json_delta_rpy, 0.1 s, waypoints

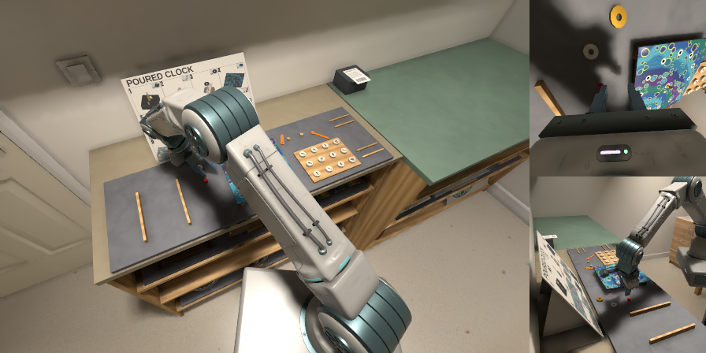R 482 381 63, 4 -43 -90, 49 -78 39, 36. Base. Camera -3 156 697, 59 4 -80, 7 -100 0

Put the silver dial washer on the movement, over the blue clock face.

{"arm": {"position": {"x": 23.2, "y": 31.7, "z": -4.2}, "rotation": {"roll": 16.3, "pitch": 2.7, "yaw": -0.1}}}
